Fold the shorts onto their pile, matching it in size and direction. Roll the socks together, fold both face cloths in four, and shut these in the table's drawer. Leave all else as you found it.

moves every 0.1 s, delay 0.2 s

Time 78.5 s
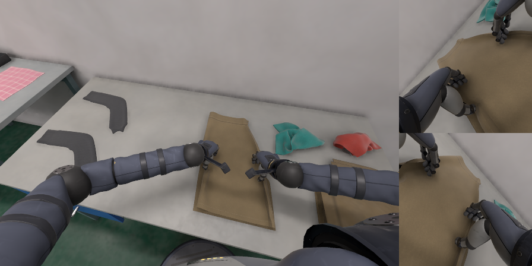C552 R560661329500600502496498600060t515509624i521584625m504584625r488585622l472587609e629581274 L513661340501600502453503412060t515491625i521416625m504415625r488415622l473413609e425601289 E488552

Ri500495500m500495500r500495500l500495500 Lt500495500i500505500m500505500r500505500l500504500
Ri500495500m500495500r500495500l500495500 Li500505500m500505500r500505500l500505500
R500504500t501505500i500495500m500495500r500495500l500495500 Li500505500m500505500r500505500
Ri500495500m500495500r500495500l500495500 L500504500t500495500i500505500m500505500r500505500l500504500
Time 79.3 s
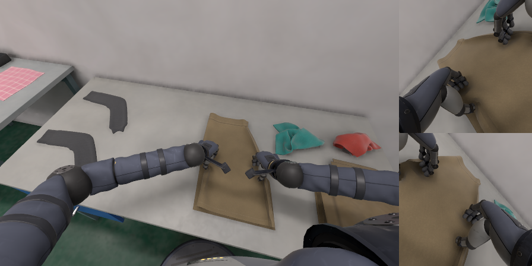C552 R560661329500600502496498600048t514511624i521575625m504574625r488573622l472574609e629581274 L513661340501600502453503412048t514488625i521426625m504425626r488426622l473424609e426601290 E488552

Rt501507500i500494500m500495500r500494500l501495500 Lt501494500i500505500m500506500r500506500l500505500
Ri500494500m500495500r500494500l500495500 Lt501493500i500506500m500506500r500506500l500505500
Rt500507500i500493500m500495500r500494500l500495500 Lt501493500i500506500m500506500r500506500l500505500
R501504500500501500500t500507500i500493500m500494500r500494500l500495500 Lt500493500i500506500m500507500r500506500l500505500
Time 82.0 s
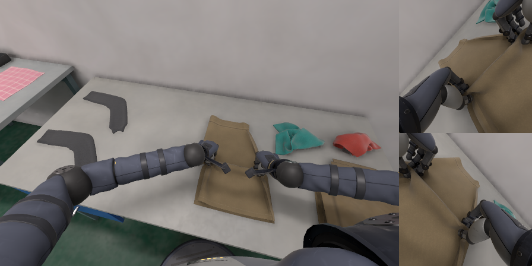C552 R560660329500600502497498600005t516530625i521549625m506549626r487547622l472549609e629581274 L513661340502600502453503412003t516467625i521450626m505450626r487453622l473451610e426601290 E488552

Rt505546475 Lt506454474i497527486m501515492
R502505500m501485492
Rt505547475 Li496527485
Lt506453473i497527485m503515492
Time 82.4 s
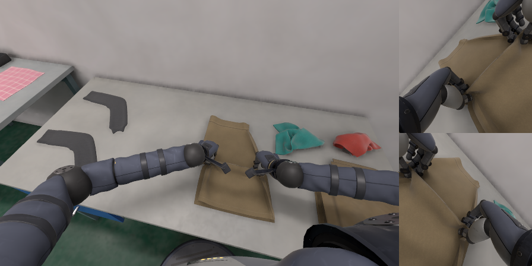C552 R560660329500600502497498600004t516531624i522550625m505550626r487547622l472549609e629581274 L513661340502600502453503412002t516467624i521450626m504450626r487453622l473451610e426601290 E488552

R502504500m502484491 L498503502m503515492
R503499500t506547474 L498499502
R503493500 L498493501
R502486501 L498485501
R501479500 L498478502
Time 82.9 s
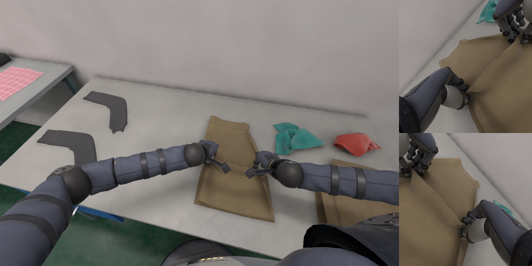C552 R560660329500600502497498600003t516532625i522550626m503550626r487547622l472549609e630580274 L513660340501600502453503412001t516467625i521450625m503451626r487453622l473451610e425601289 E488552

R502476500 L498475501
R502476500 L498476501
R502477500 L498476502
R502476501 L498476502e497486508
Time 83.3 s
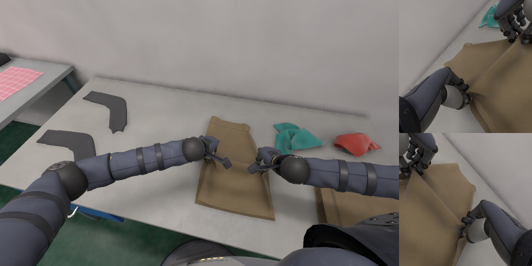C552 R560653328500600502497498600003t516532624i522550626m503550627r487547622l472549609e631575273 L513653339502600502453503412001t516467625i521450626m503451626r487453622l473451610e424598291 E488552

R502476500 L498476501
R502476500 L498475501
R502476500 L498475501
R502478500 L498477502500499501500
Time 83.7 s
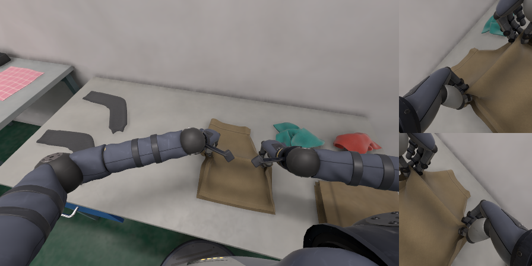C552 R560642328500600502497498600003t516532624i522550626m503550627r487548622l472549609e633569273 L513642339502600502453503412001t516467625i521450626m503451626r487453622l473451610e423593293 E488552

R502482500 L498482502
R502488500 L498487502
R502494500 L497493501
hold
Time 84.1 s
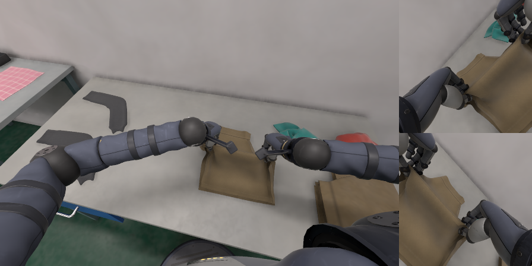C552 R560632329500600502497498600003t516532624i522550626m503550627r487548622l472549609e634564273 L513633340501600502454502411001t516467625i521450626m503451626r487453622l473451610e423589296 E488552

R502499500
hold
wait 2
R502493501500499499500 L498493500
R502485503500497499500 L497485499500497501500
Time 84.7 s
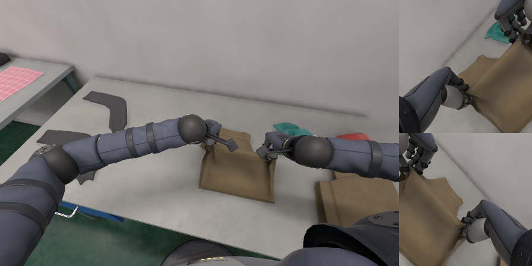C552 R560631329500600502497498600003t516532624i522550626m503550627r487548622l472549609e634563273 L513631340501600502454502411001t516467625i521450626m503451626r487453622l473451610e422588296 E488552

R502477504501496499500 L496477498501495500500
R501471506501495499500 L496471498501494500500e499486506
R499469507500494500500 L495469498500494501500e500484507
R498469509500493500500 L494469498500494501500e501484507
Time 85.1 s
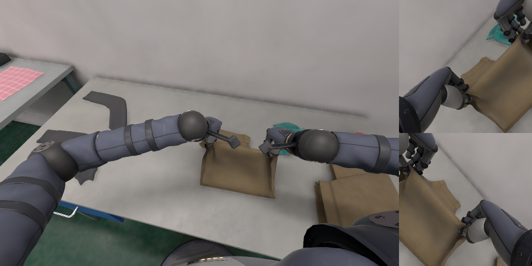C552 R560625330500600503493497600003t516532624i522550626m503550627r487548622l472549609e635560272 L512625339501600502457503410001t516467625i521450626m503451626r487453622l473451610e422586297 E488552

R498470510500493499500 L494470499500493500500
R497470512500493499500 L494470500500492500500
R495471514500492500500 L493470501500492500500
R494472515500492500500 L492472502500492501500
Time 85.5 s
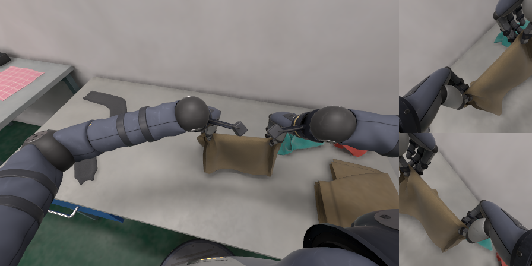C552 R559612333500600503483498599003t517532625i522550626m503550627r487548622l472549609e635555271 L511612338501600502466503406001t515467625i521450626m503451626r487453622l473451610e423580300 E488552

R491474516500492500500 L490474503500492501500
R489476518501492500500 L488477505500492500500
R486479520501492500500 L486479507500493500500
R484480520500493499500 L485480508500493500500
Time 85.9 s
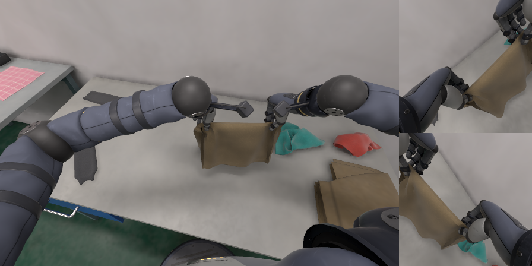C552 R556601340500600502471498596003t517532625i522550626m503549626r487547622l472549609e633559276 L508601339500600503477503403001t515467625i521450625m503451626r487453622l473451610e424574302 E488552

R483481520500493499500e481517531 L484482509500493500500e495485502
R483483520500493500500 L484484509500494500500e491480501
R482485520500494500500 L484485509500494500500e488479500
R481486520500494500500 L483486509500494500500e489483499
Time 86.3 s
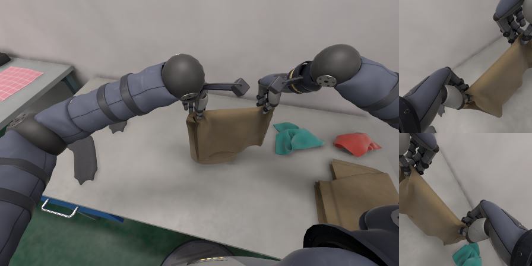C552 R549592348500600502461498592003t517532625i522550626m503549626r487547622l472549609e626568288 L501592342500600503488503401001t515467625i521450625m503451627r487453622l473451610e422569302 E488552

R481488521501494500500 L482488509500493500500e492487499
R480489521501493500500 L482489510500493500500e490486498
R480491521500493500500 L482491511500493501500e490481498
R479493521500493500500 L481492511500493500500e490486497
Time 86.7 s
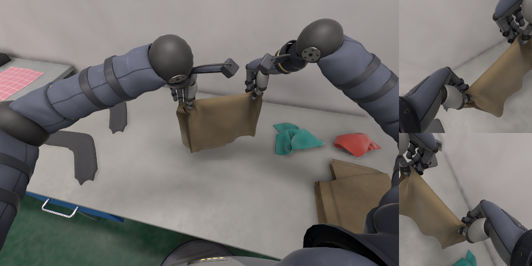C552 R541586358499600502452498588003t518532625i522550626m503549626r487547622l472549609e617573300 L494586346500600503498503400001t514467624i521450625m503451627r487453622l473451610e418562302 E488552

R479495521500494500500 L481494510500494500500
R479496522501494500500 L481496511500494500500
R479497522501494500500 L481497511501494500500
R479497521501495500500 L481496512501494500500
